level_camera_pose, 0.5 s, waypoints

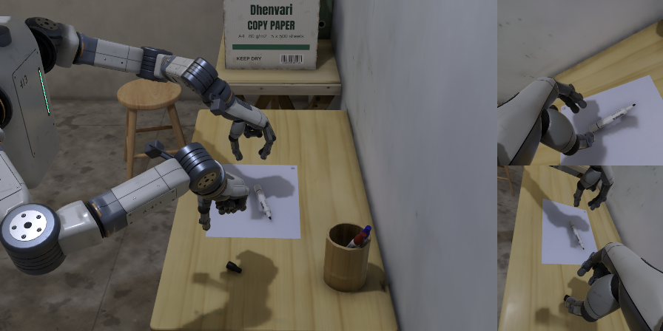R -72 682 873, -14 99 9, 53 -1 85, 23, tips 15 20 124, 15 73 125, 7 43 74, -10 40 66, -21 39 59. L -1 681 1101, 0 100 -1, -97 0 -23, 38, tips 15 -20 124, 24 -74 126, 6 -73 125, -10 -40 66, -22 -40 59. Camera 819, -1 54 84, 100 1 0
R482670468486599509553499585023t500500500i500500500m500500500r500500500l500500500 L500670525500600499403500477038t500500500i500500500m500500500r500500500l500500500

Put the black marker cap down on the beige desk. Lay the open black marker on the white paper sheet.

done
